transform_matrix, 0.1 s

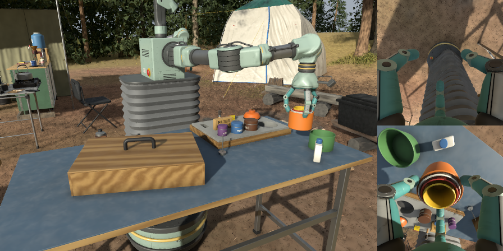R 363 -693 184, 0 0 -100, -100 2 0, 81, tips 0 -49 146, 42 24 146, -42 24 146. L 304 384 240, 0 1 -100, 96 -28 0, 85, tips 0 51 147, 44 -26 146, -44 -25 147. Base. Camera -422 -1440 462, 36 88 -32, 92 -39 -2
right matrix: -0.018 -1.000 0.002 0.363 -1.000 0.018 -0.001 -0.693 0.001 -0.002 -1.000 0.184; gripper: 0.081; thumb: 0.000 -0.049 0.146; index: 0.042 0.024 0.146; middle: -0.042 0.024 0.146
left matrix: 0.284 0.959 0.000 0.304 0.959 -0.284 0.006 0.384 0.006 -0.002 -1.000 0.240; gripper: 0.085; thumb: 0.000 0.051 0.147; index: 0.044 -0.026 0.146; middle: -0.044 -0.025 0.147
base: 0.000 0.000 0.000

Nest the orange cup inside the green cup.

right matrix: -0.018 -1.000 0.001 0.362 -1.000 0.018 0.000 -0.693 0.000 -0.001 -1.000 0.185; gripper: 0.066; thumb: 0.000 -0.034 0.144; index: 0.021 0.013 0.142; middle: -0.022 0.013 0.142
left matrix: 0.283 0.959 0.002 0.303 0.959 -0.283 0.006 0.385 0.006 0.000 -1.000 0.241; gripper: 0.086
base: 0.048 0.000 -0.002
